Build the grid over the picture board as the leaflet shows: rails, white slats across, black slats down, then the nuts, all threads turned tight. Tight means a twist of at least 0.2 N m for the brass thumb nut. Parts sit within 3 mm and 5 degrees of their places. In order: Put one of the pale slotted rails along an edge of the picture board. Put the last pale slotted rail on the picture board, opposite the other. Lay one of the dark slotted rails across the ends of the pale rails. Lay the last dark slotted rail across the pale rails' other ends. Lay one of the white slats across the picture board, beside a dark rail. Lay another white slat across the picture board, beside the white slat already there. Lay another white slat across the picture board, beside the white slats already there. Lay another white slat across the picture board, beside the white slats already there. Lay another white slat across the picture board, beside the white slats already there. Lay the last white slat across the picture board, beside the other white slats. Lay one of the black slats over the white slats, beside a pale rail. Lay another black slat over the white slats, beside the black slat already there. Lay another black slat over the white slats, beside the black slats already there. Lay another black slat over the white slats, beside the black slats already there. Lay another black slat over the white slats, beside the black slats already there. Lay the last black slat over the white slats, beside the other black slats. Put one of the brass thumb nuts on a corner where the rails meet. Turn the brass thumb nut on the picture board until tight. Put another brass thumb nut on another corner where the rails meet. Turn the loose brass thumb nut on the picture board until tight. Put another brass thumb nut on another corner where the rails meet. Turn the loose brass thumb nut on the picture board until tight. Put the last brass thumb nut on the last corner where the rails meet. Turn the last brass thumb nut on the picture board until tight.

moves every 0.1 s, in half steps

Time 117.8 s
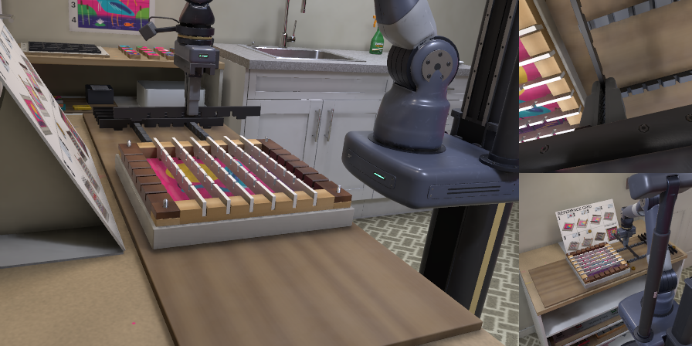C520 R472557485499600500462499592004e538448500

R540498409
R540498409
R541498406
R541498406
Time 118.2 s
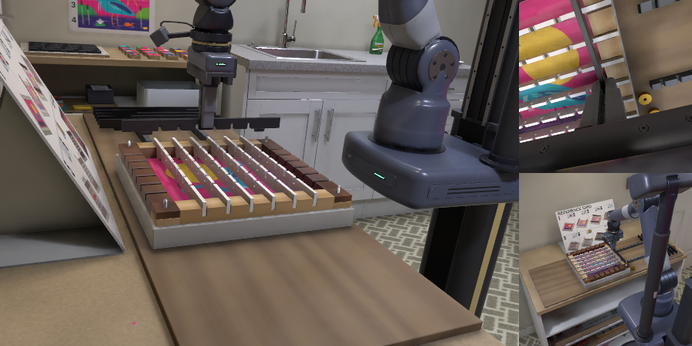C520 R480557464499600500462499592004e543447491

R542498408
R541500406
R539500407
R539500407
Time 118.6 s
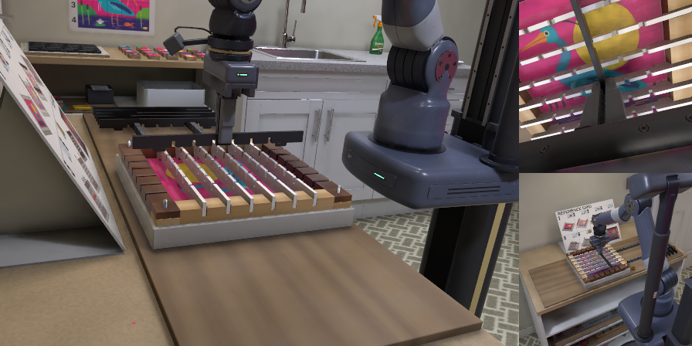C520 R489557442499600500462500592004e546447482

R538500411
R538502416499500498500
R531506428
R525510443500500500500
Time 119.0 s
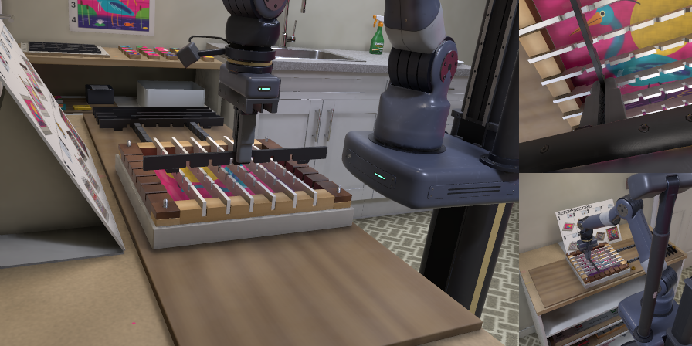C520 R497558425500600500462500592004e547450473

R516512464
R511514480
hold
hold
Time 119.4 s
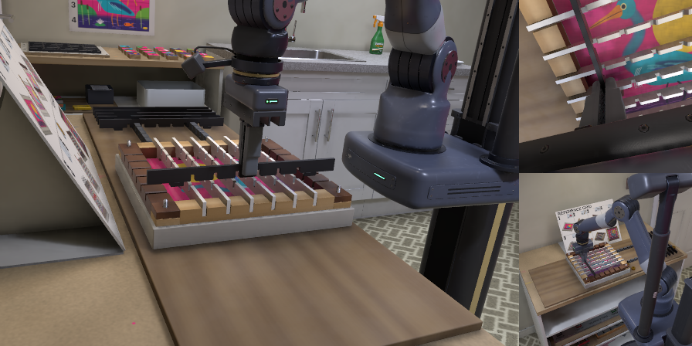C520 R498561420500600500462500592004e547452469

hold
hold
R501500502
hold
hold
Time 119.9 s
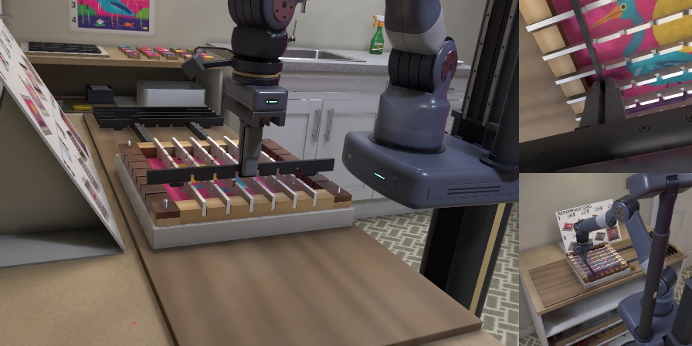C520 R498561420500600500462500592004e547452469

R499500504
hold
R501498504
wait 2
R501502502498500501500
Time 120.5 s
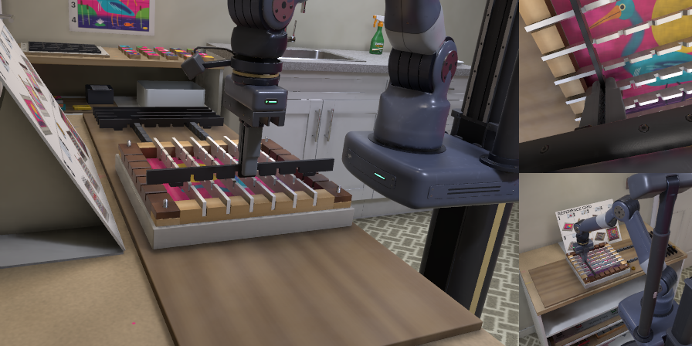C520 R498561421500600500462500592004e547452469

R501508502
R501514502
R501518502
R501522502
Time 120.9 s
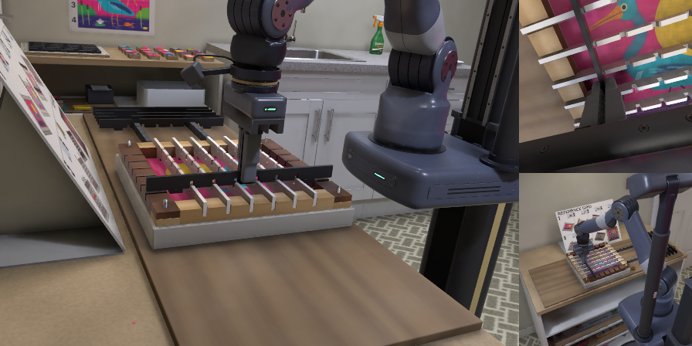C520 R498564420500600500462500592004e546453469

R501524504
R501516504498500501500
hold
hold
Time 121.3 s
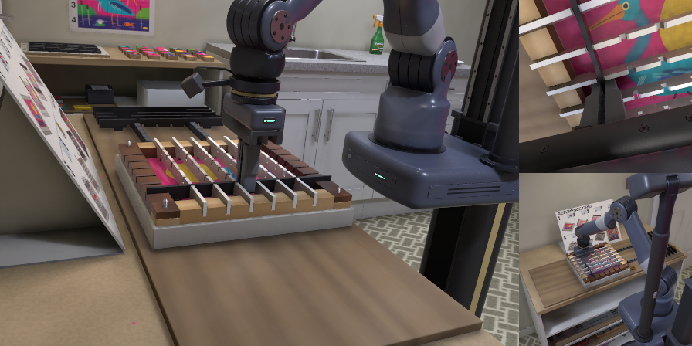C520 R498567421500600499462501592004e545455468

R501500502500500500512
hold
hold
hold
